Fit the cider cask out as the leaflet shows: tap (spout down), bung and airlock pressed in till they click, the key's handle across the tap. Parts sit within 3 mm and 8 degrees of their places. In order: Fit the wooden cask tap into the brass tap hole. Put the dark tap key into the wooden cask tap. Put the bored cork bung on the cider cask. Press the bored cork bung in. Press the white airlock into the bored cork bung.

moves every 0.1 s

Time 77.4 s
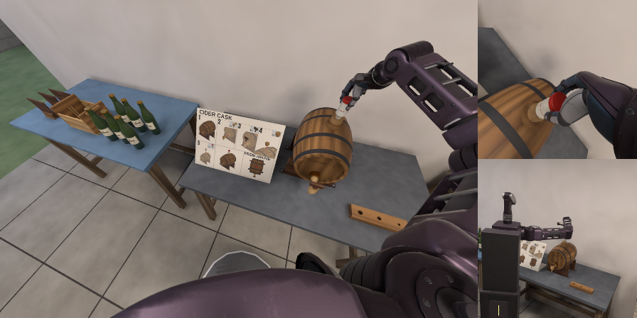C554 R595583372501600499508501600028t513516604i521555606m506557605r491536547l482535543e603549283

Rt502529491i497485495m499486494
Rt501510499i499495499m499495499
Rt500499500i500501500m500501500
Rt500497500i500503500m500503500
Rt500496499i500505499m501505499
R499498498t500487499i500518499m500516499r500500503l500499501
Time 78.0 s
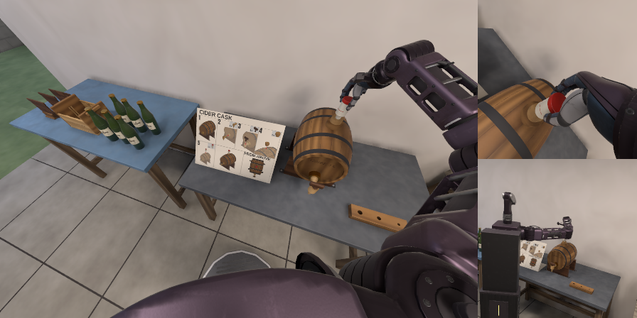C554 R595582372501600499508501600034t513512605i521559606m506560606r491536547l482535543e604549284

Ri499519499m499517499r500499503l500498505
Rt500492500i499514500m499512500r500498506l500499504
Rt500499500i499505500r500499504
Rr500500503l500500501
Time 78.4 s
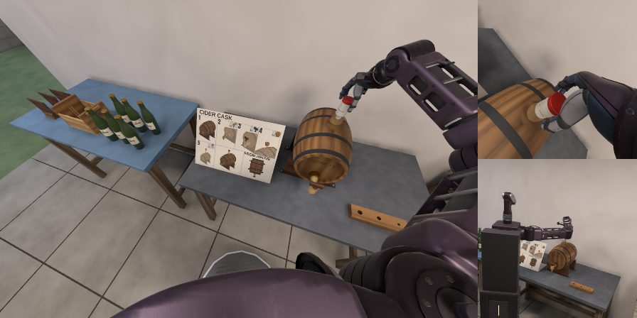C554 R595582372501600499508501600062t513502604i520577605m506576605r492534552l482534547e603549284

Ri500499500r500500502l500500501
Rl500500501
R499499499r500500502l500500501
R499497499l500500501
R499494499r500500501
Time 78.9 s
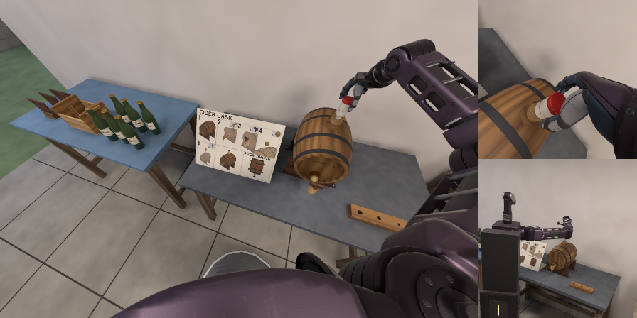C554 R595582372501600499508501600061t513503604i520576605m506576605r492534555l481534549e603549284

R498489499l501500501
R499483499
R503471497
R510462493l500499501
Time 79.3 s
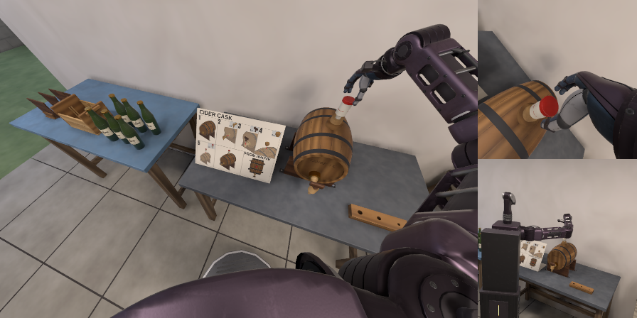C554 R596573371501600499508501600061t513503604i520576605m506576605r492534555l482533549e603547284

R528467482
R545479472
R550490469
R542494474
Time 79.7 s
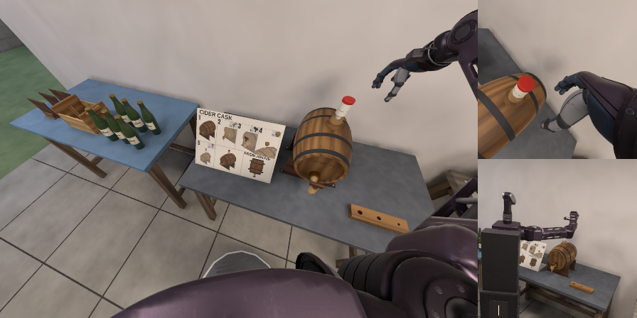C554 R612566362501600499508501600061t513503604i520576605m506576605r492534555l482533550e607545278

R527497483
R514498491
R504499496
R501499498
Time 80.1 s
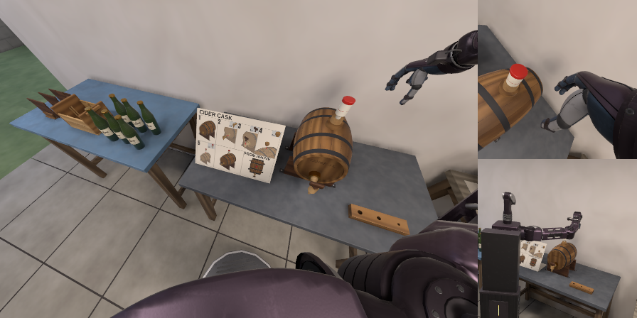C554 R618565358501600499508501600061t513503604i520576605m506576605r492534555l482533550e609545274

hold
hold
hold
hold
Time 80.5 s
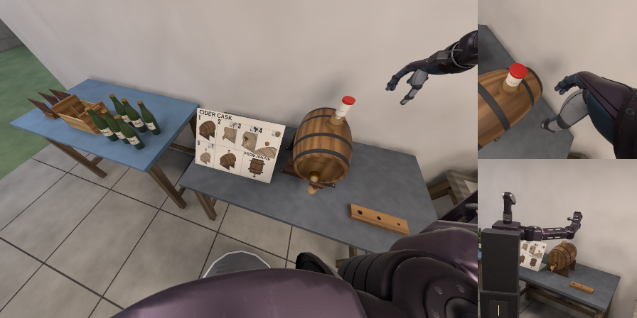C554 R619565358501600499508501600061t513503604i520576605m506576605r492534555l482533550e609545274

hold
hold
hold
hold
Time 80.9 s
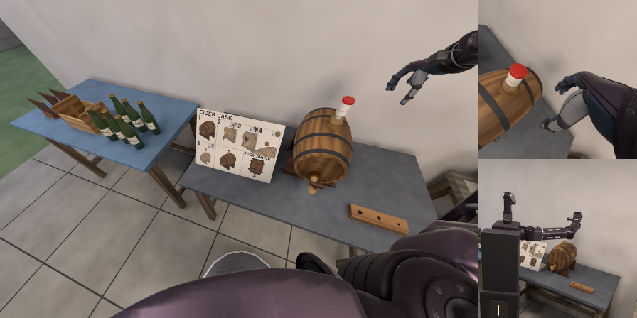C554 R619565358501600499508501600061t513503604i520576605m506576605r492534555l482533550e609545274

done
